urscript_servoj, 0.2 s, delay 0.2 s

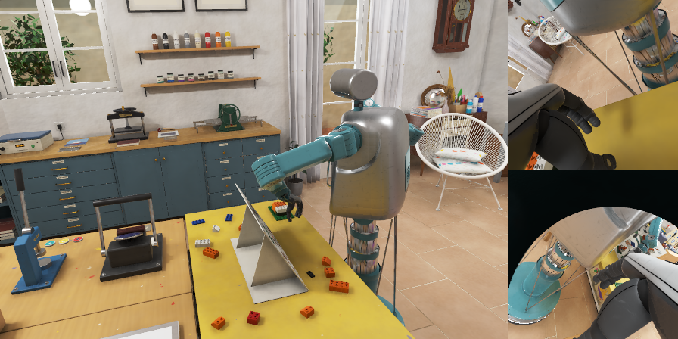R joints -53 41 89 136 129 -116 -74, 102 -398 291, 1 0 -100, 0 100 0, 96, tips 15 -12 123, 21 106 124, 4 106 125. L joints 84 57 -119 123 92 -33 -53, 284 156 67, 2 -1 -100, 26 96 0, 42, tips 15 -19 124, 21 -75 125, 4 -76 125. Torso joints 336. Base. Camera -236 1358 756, 49 -81 -33, -87 -50 -5
servoj([-0.9251, 0.7086, 1.5513, 2.3761, 2.2531, -2.0171, -1.2849]) # right
rq_move(0) # right
set_thumb([0.015, -0.012, 0.123]) # right
set_index([0.021, 0.106, 0.124]) # right
set_middle([0.004, 0.106, 0.125]) # right
servoj([1.4608, 0.9993, -2.0713, 2.1478, 1.6144, -0.5746, -0.9322]) # left
rq_move(143) # left
set_thumb([0.015, -0.019, 0.124]) # left
set_index([0.021, -0.075, 0.125]) # left
set_middle([0.004, -0.076, 0.125]) # left
set_torso([0.336])
set_base([0.000, 0.000, 0.0000])

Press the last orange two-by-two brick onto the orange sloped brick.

servoj([-0.9254, 0.7089, 1.5509, 2.3762, 2.2520, -2.0172, -1.2851]) # right
servoj([1.3616, 1.4771, -2.1897, 2.3679, 1.3651, -0.4538, -0.8644]) # left
rq_move(137) # left
set_thumb([0.015, -0.017, 0.124]) # left
set_index([0.021, -0.076, 0.125]) # left
set_base([0.000, 0.000, 0.0001])
